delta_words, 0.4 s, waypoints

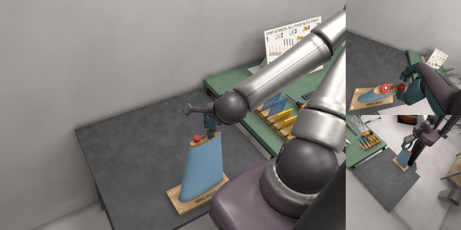R 146 671 608, 1 100 0, 1 0 100, 30, tips 16 24 124, 24 69 125, 7 69 125, -10 40 66, -21 40 59. Base. Camera 1041, 3 71 71, 100 -4 0

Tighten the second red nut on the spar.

R right 2 up 1 near 1 ccw 49 close 1t500501500i500500500m500500500r500501500l500500500
